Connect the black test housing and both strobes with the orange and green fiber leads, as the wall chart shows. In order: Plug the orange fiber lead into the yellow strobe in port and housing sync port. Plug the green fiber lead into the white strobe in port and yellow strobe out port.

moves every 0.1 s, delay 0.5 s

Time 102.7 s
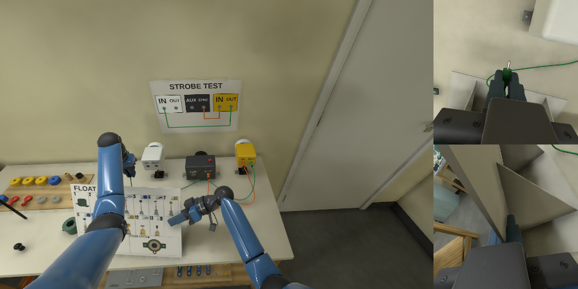C542 R455676330412543480504550587007e540655270 L402672384500599514600500505012e426630302

L503502510
L501500509
L500500508
L499500506
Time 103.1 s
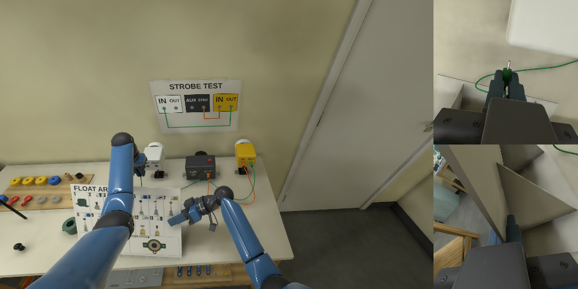C542 R455676330412543480504550587007e540655270 L412676389499599513600500505012e430629304

L499499504
hold
L500498502
hold
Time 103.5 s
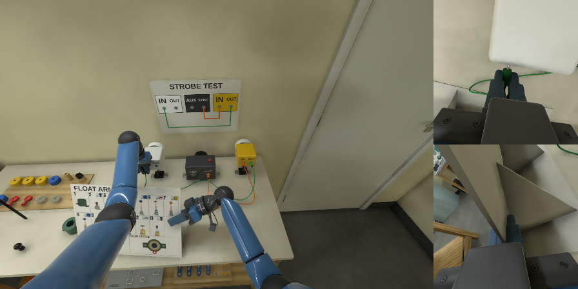C542 R455676330412543480504550587007e540655270 L415678393499599514600500505012e431625307

hold
L500498503
L500499505
L499499508
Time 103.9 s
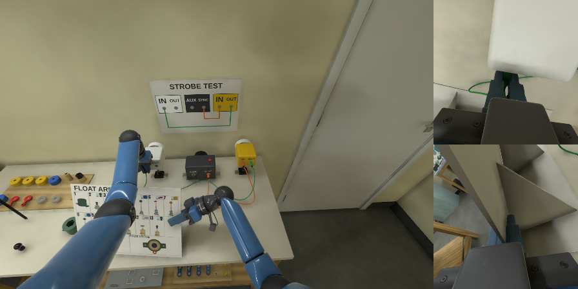C542 R455676330412543480504550587007e540655270 L415678395499599513600500505012e431623309

L499499509
L499500509
L499500510
R499501502499499500500
hold
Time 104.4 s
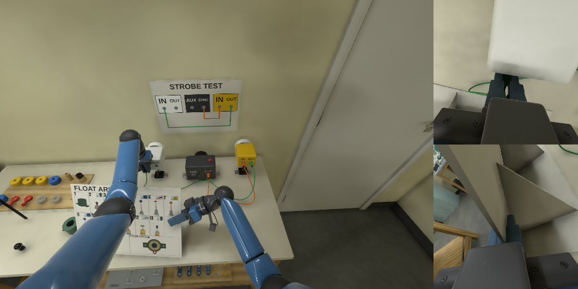C542 R455676330412543480504550587007e540655270 L415678396499599513600500505012e431622310

R500500501
hold
hold
L499500504
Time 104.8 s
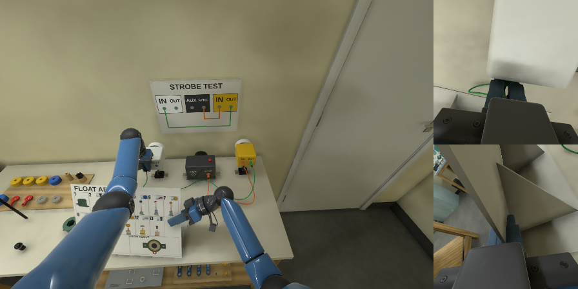C542 R455676331412543480504550587007e540655270 L414678398500599512600500505012e430619313

L500500502
L500500500
L500500498
hold
hold
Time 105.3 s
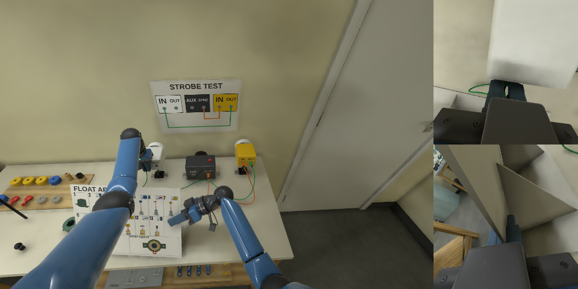C542 R455676331412543479504550586007e540655271 L414678398500599512600500505012e430618313

hold
L500500500
L500500501500500500515
hold
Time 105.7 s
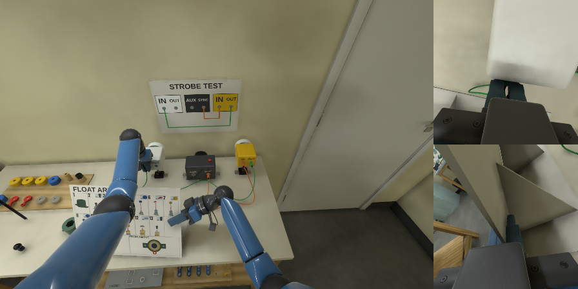C542 R455676330412543479504550586007e540655270 L414678397499599514600500505012e431621310

hold
hold
hold
hold
L500498500
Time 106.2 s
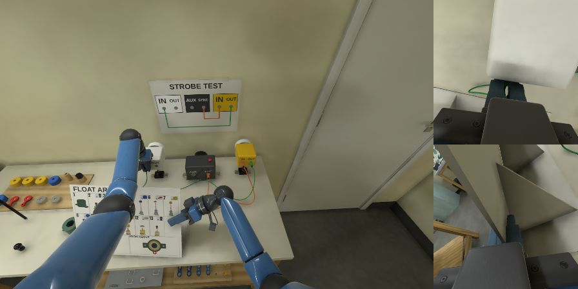C542 R455676330412543479504550586007e540655270 L414678397499599514600500505012e430621311

L500493499
L500486497
L500474495503500500500
L500461494506500500500
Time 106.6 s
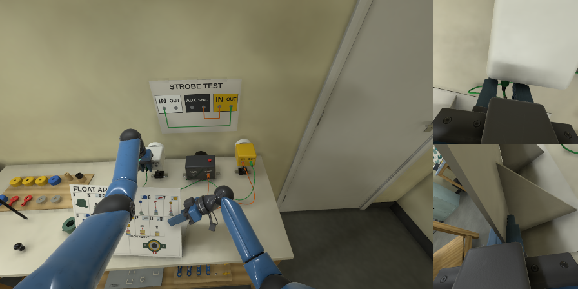C542 R455676330412543479504550586007e540655270 L414678397499599514600500505027e431620311

L501450494509500501500
L501442495512500501500
L501441496514500500500
L500444497513500500500
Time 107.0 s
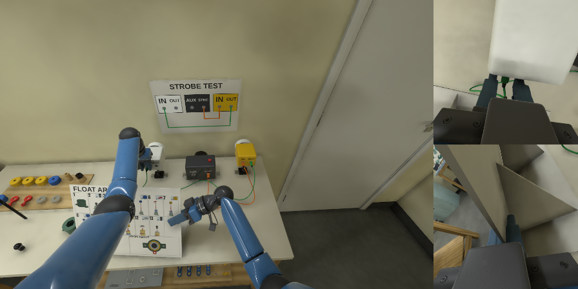C542 R455676330412543479504550586007e540655270 L414675397499599514600500505027e431621310

L500457498510500501500
L501473498507500501500
L501487499
hold
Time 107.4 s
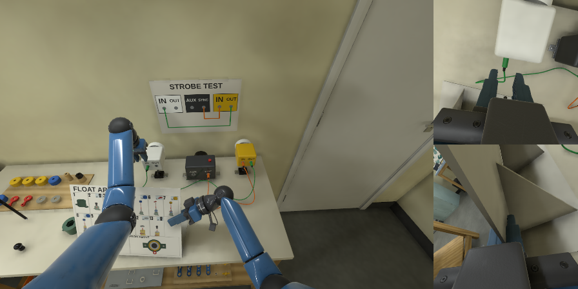C542 R455676330412543479504550586007e540655270 L415657395498597525600500505027e431627306

hold
hold
R500500504
R499500509500501500500
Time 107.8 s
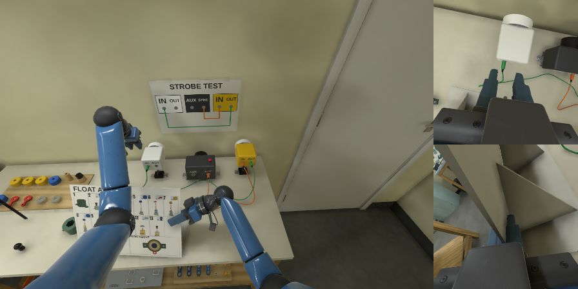C542 R455676330412543479504550586007e540655270 L414636393497591542600501505027e430629305

R499500518500503500500
R499500525500504500500
R499500528500504500500
R499500530500504500500
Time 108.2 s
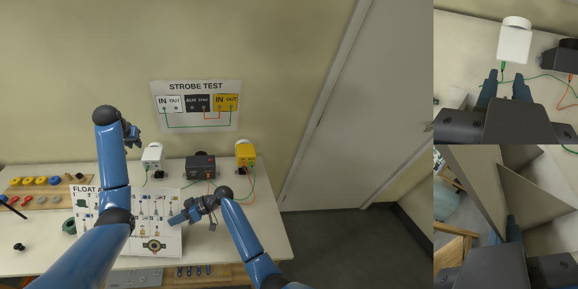C542 R455676330412543479504550586007e540655270 L415634393497590544600501505027e430628305

R499500530500504500500
R499500529500504500500
R498500529500504500500
R496500527500503500500
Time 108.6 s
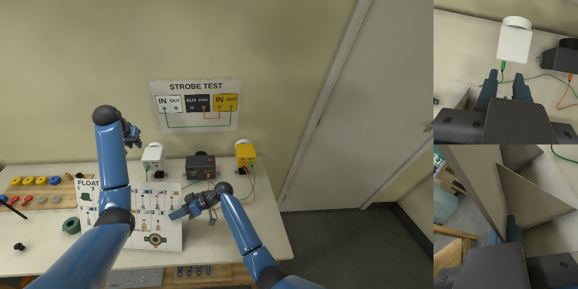C542 R455676337412543481506550586007e539653275 L415634393497590544600501505027e430628305

R490500523500503500500
R483500518500503500500
R478500512500502500500
R474500509
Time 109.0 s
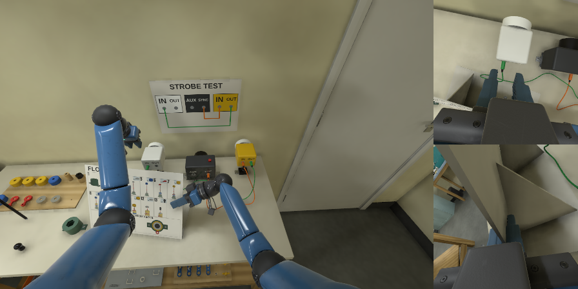C542 R454676350411543486511550586007e536648284 L415634393497590544600501505027e430628305

R473500507500501500500
R475500506
R482500505500501500500
R489500503
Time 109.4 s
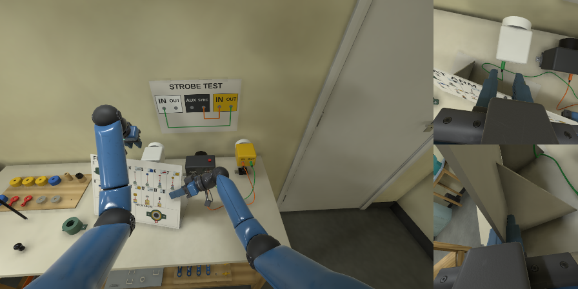C542 R450676361410543490515550585007e532642293 L415634393497590544600501505027e430628305

R495500502
hold
hold
R500500500500500500527
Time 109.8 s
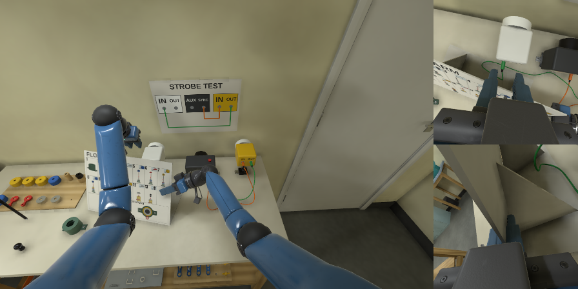C542 R439676364410543492516550585007e526635299 L415634393497590544600501505027e430628305

hold
hold
hold
hold
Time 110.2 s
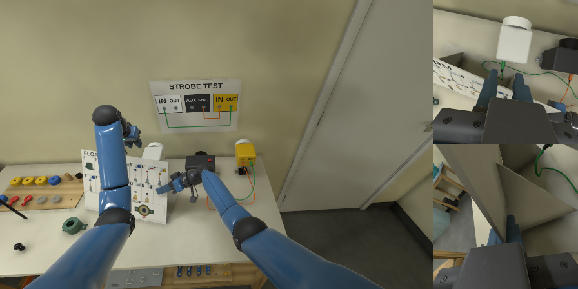C542 R436676365410543492517550585007e524633300 L415634393497590544600501505027e430628305

hold
R501499499
R507499498
R516499496
R527497491
R535495484
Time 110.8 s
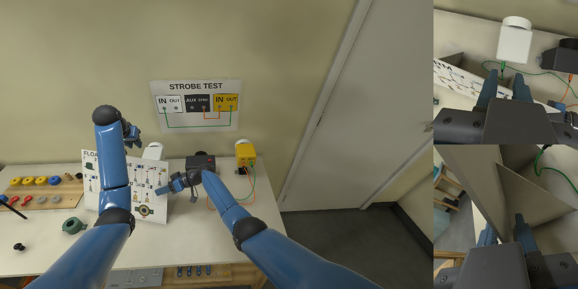C542 R436676365410543492517550585034e524633300 L415634393497590544600501505027e430628305

R535490474
R531484464
R528479458
R526476456
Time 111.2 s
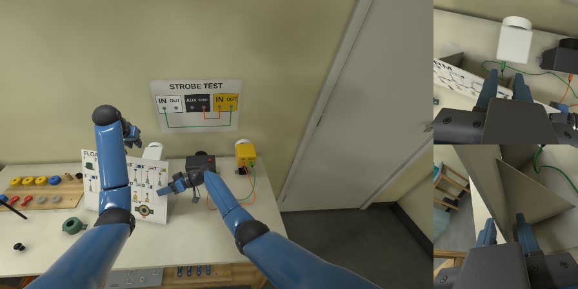C542 R439676364410543493517550585034e526636298 L415634393497590544600500505027e431628305

R521479463
R514485474
R507492487
hold
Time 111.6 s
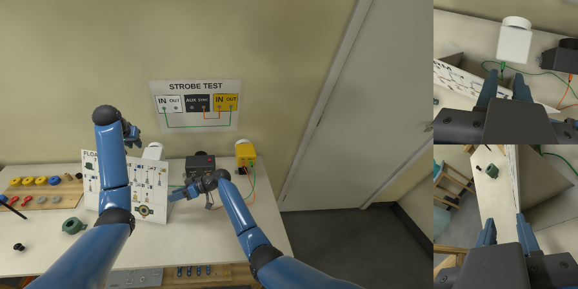C542 R454672354410543493517550585034e536649283 L415634393497590543600501505027e430628304

hold
hold
R500500499
hold
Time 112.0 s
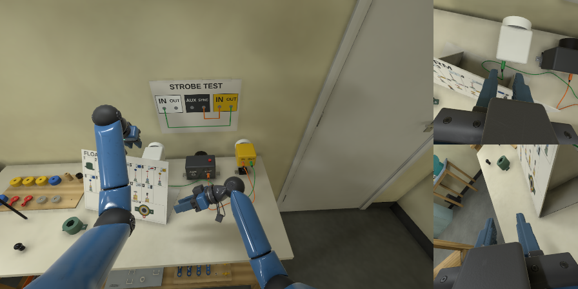C542 R463663338410543493517550585034e543656269 L415634393497590544600501505027e430628305

hold
R500499499
hold
hold
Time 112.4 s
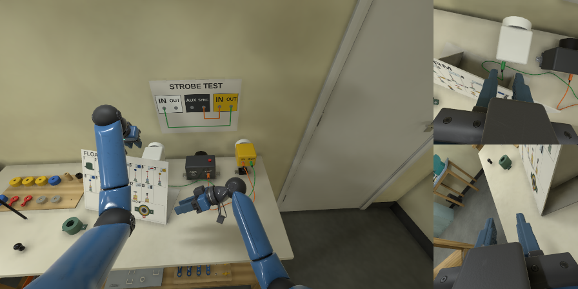C542 R464663337410543493517550585034e544656268 L415634393497590544600501505027e430628304

hold
hold
hold
hold
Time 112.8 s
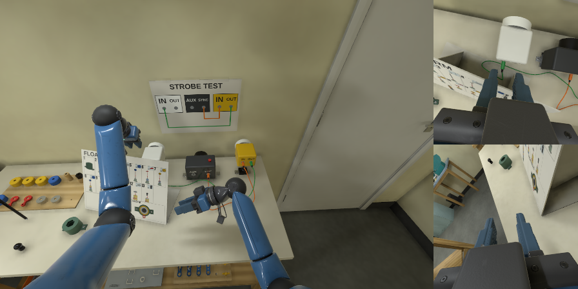C542 R464663337410543492517550585034e544656268 L415634393497590544600501505027e430628305

hold
hold
hold
hold
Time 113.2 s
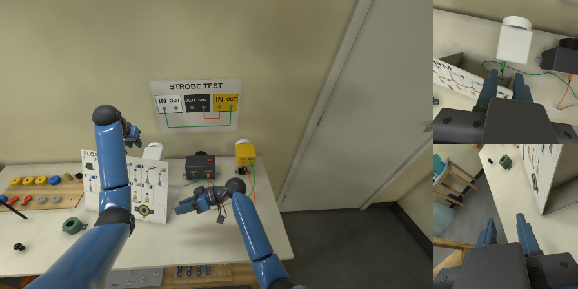C542 R464662337410543492517550585034e544656268 L415634393497590544600501505027e430628305

hold
hold
hold
hold
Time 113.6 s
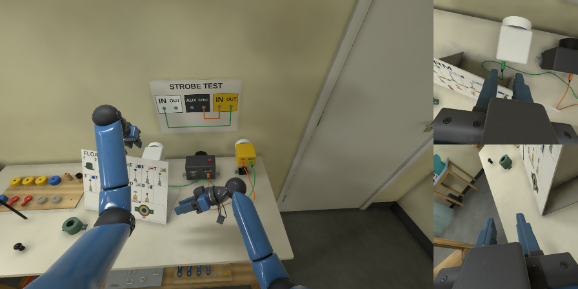C542 R464662337410543492517550585034e544656268 L415634393497590544600501505027e430628305

done
